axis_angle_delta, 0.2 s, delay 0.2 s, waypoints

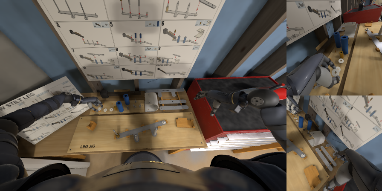R 385 -359 250, -1 9 -100, 91 42 3, 96, tips 15 -12 123, 21 106 124, 4 106 125, -13 107 122, -28 104 102. L 500 326 59, -28 -30 -91, -68 73 -3, 13, tips 15 -27 124, 15 -65 125, 6 -44 68, -10 -40 60, -21 -40 55. Base. Camera 124 -3 721, 59 -3 -80, -4 -100 0

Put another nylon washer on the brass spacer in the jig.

right position: 0.0 0.0 0.0; rotation: 0.25 -0.73 0.63 0.5; thumb: 0.0 0.0 0.0; index: 0.0 0.0 0.0; middle: 0.0 0.0 0.0; ring: 0.0 0.0 0.0; little: 0.0 0.0 0.0
left position: -4.5 -7.3 4.4; rotation: -0.11 0.01 -0.99 4.5; gripper: 0.0; thumb: 0.0 -0.9 -0.2; index: 0.1 1.0 -0.2; middle: 0.0 -0.1 -0.3; ring: 0.0 -0.2 -0.3; little: 0.0 -0.2 -0.3
base: 0.0 0.0 0.0
